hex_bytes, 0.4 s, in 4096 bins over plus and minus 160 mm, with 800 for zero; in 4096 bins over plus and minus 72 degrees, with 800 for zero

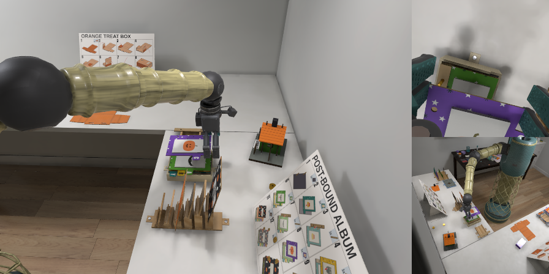R 16 618 720, 4 100 -1, -5 -1 -100, 109. Base. Camera 1603, -1 63 78, 100 1 0

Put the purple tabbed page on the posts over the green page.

7F274CA3E80A7BB8051D4800800800
